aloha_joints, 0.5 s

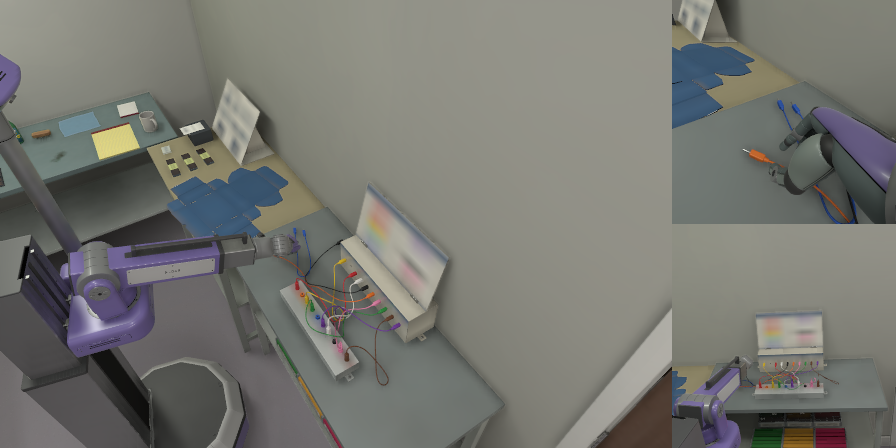R joints -5 75 86 42 -63 -42, 614 188 52, -30 28 -91, 77 64 -5, 8, tips 15 28 122, 15 67 123, 7 37 87, -8 31 78, -18 32 70. Torso joints 697. Base. Camera 467 -1046 1392, 21 68 -70, 95 -32 -3
[-0.089, 1.317, 0.086, 0.726, -1.092, -0.725, 0.09, 0.015, 0.028, 0.122, 0.015, 0.067, 0.123, 0.007, 0.037, 0.087, -0.008, 0.031, 0.078, -0.018, 0.032, 0.070, 0.697, 0.000, 0.000, 0.000]

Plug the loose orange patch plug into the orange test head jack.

[-0.098, 1.301, 0.087, 0.729, -1.080, -0.729, 0.09, 0.015, 0.028, 0.122, 0.015, 0.067, 0.123, 0.007, 0.036, 0.086, -0.008, 0.031, 0.077, -0.018, 0.032, 0.070, 0.697, 0.000, 0.000, 0.001]
